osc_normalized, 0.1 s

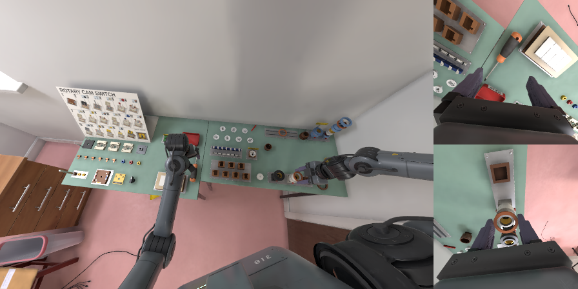R 202 -452 100, 10 19 -98, -93 37 -2, 50. L 461 46 126, 0 0 -100, 0 100 0, 94. Base. Camera 215 -19 821, 37 -13 -92, -33 -94 0

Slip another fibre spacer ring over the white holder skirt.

[0.003, 0.005, -0.005, -0.003, 0.005, 0.000, 0.14, 0.000, 0.000, 0.000, 0.000, 0.000, 0.000, -1.00, 0.000, 0.000, 0.000]
